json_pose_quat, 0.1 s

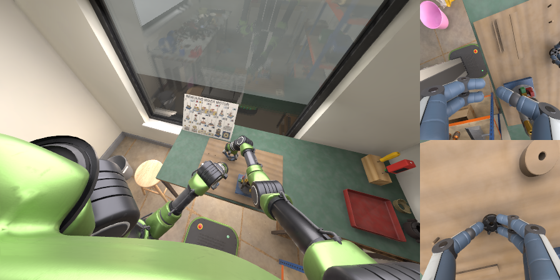R 603 23 34, -1 -3 -100, -15 -99 3, 21, tips 0 -19 144, 12 19 146, -12 19 147. L 347 54 218, -3 1 -100, 92 -39 -3, 17, tips 0 18 129, 12 -16 130, -12 -16 130. Base. Camera 102 22 947, 54 17 -82, 29 -96 0
{"right": {"position": [0.603, 0.023, 0.034], "rotation": [0.017, 0.997, -0.078, -0.001], "gripper": 0.021, "thumb": [0.000, -0.019, 0.144], "index": [0.012, 0.019, 0.146], "middle": [-0.012, 0.019, 0.147]}, "left": {"position": [0.347, 0.054, 0.218], "rotation": [0.014, -0.834, -0.552, 0.010], "gripper": 0.017, "thumb": [0.000, 0.018, 0.129], "index": [0.012, -0.016, 0.130], "middle": [-0.012, -0.016, 0.130]}, "base": [0.000, 0.000, 0.000]}

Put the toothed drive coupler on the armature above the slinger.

{"right": {"position": [0.601, 0.020, 0.054], "rotation": [0.017, 0.997, -0.073, -0.002], "gripper": 0.006, "thumb": [0.000, -0.006, 0.139], "index": [0.012, 0.006, 0.142], "middle": [-0.012, 0.005, 0.142]}, "left": {"rotation": [0.014, -0.834, -0.552, 0.009]}}
